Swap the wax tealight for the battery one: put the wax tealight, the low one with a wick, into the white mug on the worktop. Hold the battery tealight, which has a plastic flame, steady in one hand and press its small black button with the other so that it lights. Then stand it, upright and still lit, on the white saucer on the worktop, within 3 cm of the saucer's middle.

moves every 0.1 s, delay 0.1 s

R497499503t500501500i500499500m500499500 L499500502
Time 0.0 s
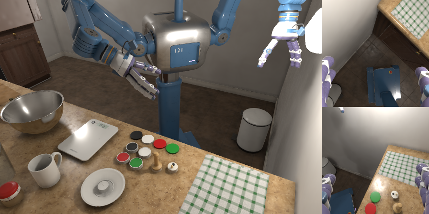C535 R494584400583555494493499400126t500425646i512574647m488574647e417533483 L608588436495596474402490481126t500575645i512426647m488426647e587512532

R490503500499498503500t500512500i500488500m500488500 L500499502
R485511494495493508500
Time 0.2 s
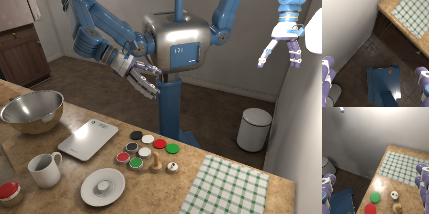C535 R493584400583555494494499400126t500426646i512573647m488573647e417533483 L608588436495596474402490481126t500575645i512426647m488426647e587512532

R483517490493489511500t500511499i500489499m500489499
R482520489492488512500t500507499i500490499m500490499
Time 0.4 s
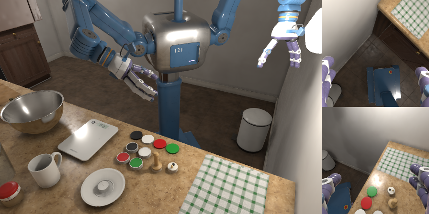C535 R490587398579561497501494400110t500436646i512562647m488562647e419533481 L608587436495596474402490481126t500575645i512426647m488426647e587512532

R483519490492488511500t500506500i500489500m500489500
R481519490492488512500t500506500i500488500m500488500
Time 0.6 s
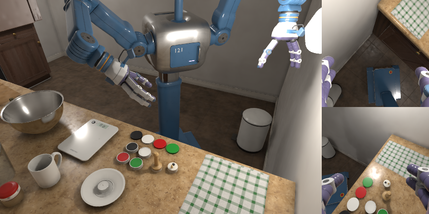C535 R487592395574567500511489401100t500440645i512557646m488557646e422533477 L608588435495596474402490481126t500575645i512426647m488426647e587512532

R481519490492488512500t500506500i500488500m500488500
R481518490491488512500t500507500i500488500m500488500 L499498503
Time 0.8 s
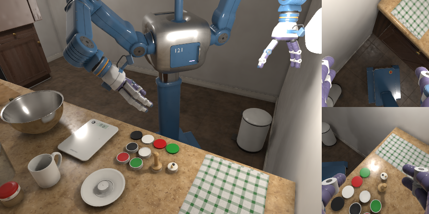C535 R483596392568573503521484404089t500444646i512550647m488550647e426533474 L608588435495596474402490481126t500575645i512426647m488426647e587512532

R482518490491488512500t500508500i500495500m500495500
R482519490492489512500t500509500i500495500m500495500
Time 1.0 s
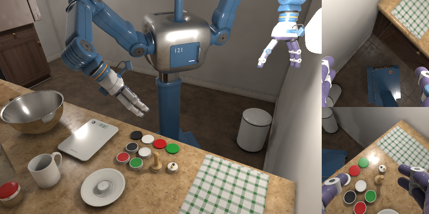C535 R478601388560580504535479409077t500449646i512542647m488542647e430534469 L608587436495596474402490481126t500575645i512426647m488426647e587512532

R482519490492489512500t500509500i500496500m500496500
R481519491491488512500t500509500
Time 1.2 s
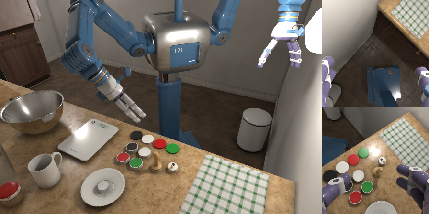C535 R476605386554584504542478412072t500453646i512541647m488541647e431534467 L608587436495596474402490481126t500575645i512426647m488426647e587512532

R482519491491488512500t500501500i500496500m500496500
R482518491491489512500t500512499i500488499m500488499
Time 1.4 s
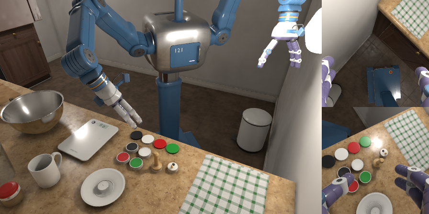C535 R471610383545589503554475420064t500458646i512539647m488539647e434535464 L608587436495596474402490481126t500575645i512426647m488426647e587512532

R482518491492488512500t500504500i500497500m500497500
R482519491492488512500t500513498i500492499m500492499
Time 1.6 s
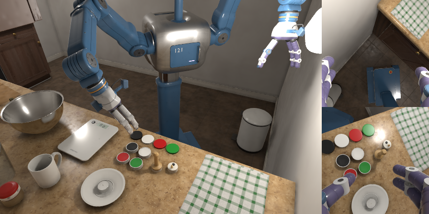C535 R468614381538592501561475425055t500462645i512534646m488534646e435536463 L608587436495596474402490481126t500575645i512426647m488426647e587512532

R482519491491489512500t500497500i500506500m500506500 L500499502
R482519491491489512500
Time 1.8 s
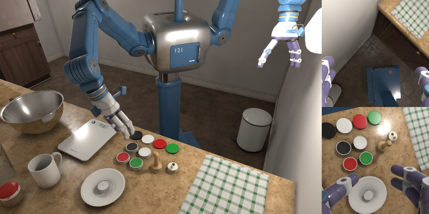C535 R465618378531595499570477433048t500467645i512532646m488532646e437537461 L608587436495596474402490481126t500575645i512426647m488426647e587512532

R481519491491488512500
R481519491492488512500
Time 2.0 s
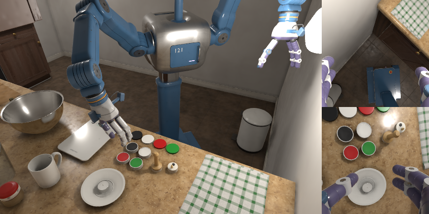C535 R461622375523597495578479441057t500462645i512536646m488536646e437538460 L608587436495596474402490481126t500575645i512426647m488426647e587512532

R482518491492489512500
R481519491491488512500
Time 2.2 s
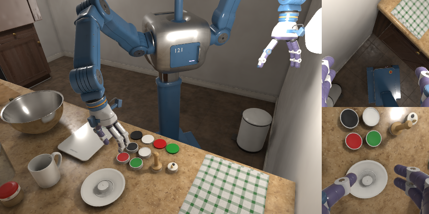C535 R457627372515598491585482450060t500461645i512538646m488538646e438539458 L608587436495596474402490481126t500575645i512426647m488426647e587512532

R481519492491488512500
R481518492491489512500
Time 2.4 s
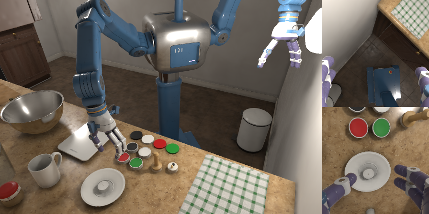C535 R453632368506598484592488462060t500461645i512538646m488538646e438541457 L608588436495596474402490481126t500575645i512426647m488426647e587512532

R481518492491489512500
R481517492492489512500
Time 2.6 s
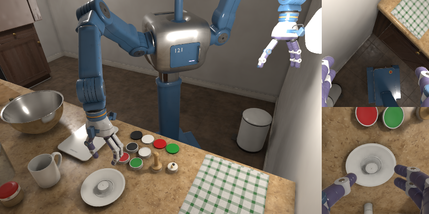C535 R449636366500597477595493470060t500461645i512538646m488538646e438542456 L608587436495596474402490481126t500575645i512426647m488426647e587512532

R485512495494491509500
R492504500
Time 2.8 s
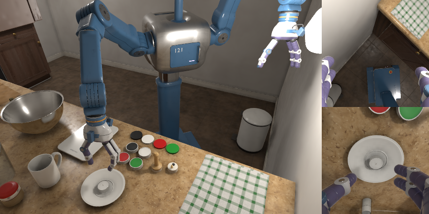C535 R447639364495596474597498477060t500461645i512538646m488538646e438543455 L608587436495596474402490481126t500575645i512426647m488426647e587512532

hold
hold
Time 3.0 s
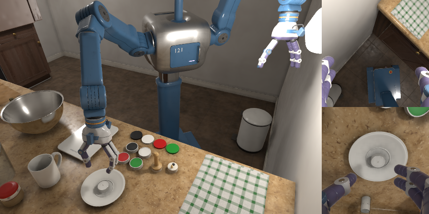C535 R446640363495596472598499479060t500461645i512538646m488538646e438543455 L608588435495596474402490481126t500575645i512426647m488426647e587512532

hold
R497499504
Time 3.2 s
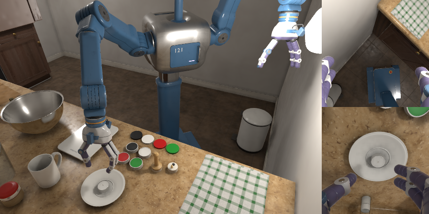C535 R446640363495596472598499479060t500461645i512538646m488538646e437543455 L608587436495596474402490481126t500575645i512426647m488426647e587512532

R497499505
hold
R497498505
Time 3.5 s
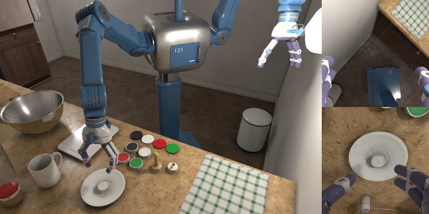C535 R446640363495596472598499479060t500461645i512538646m488538646e437543455 L608588436495596474402490481126t500575645i512426647m488426647e587512532

hold
hold
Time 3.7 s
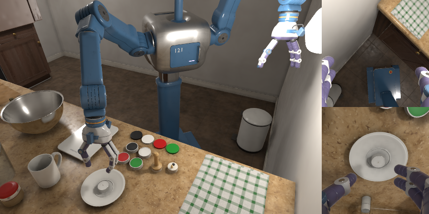C535 R446640363495596472598499479060t500461645i512538646m488538646e437543455 L608587436495596474402490481126t500575645i512426647m488426647e587512532

R498500504t500501500i500499500m500499500
R499509501500501501500t500504500i500497500m500497500
R499520498t500513498i500490499m500490499
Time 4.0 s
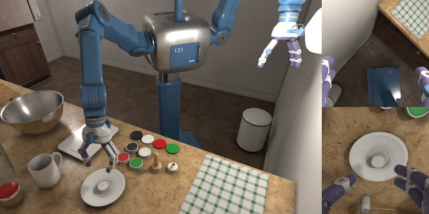C535 R446640363495596472598499479060t500461645i512538646m488538646e437543455 L608587436495596474402490481126t500575645i512426647m488426647e587512532

R499526496t500504500i500497500m500497500
R499527495499501501500t500514497i500488498m500488498
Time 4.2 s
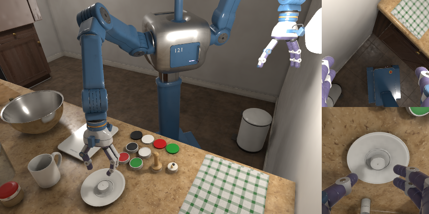C535 R446644362494596472598500478053t500465645i512535646m488535646e439546452 L608587436495596474402490481126t500575645i512426647m488426647e587512532

R499524497t500496501i500501501m500501501
R498519499i500502501m500502501
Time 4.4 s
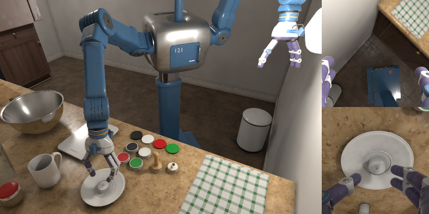C535 R446652360493596472597500478040t500472644i512529645m488529645e442551448 L608588435495596474402490481126t500575645i512426647m488426647e587512532

R497514500
R497510501
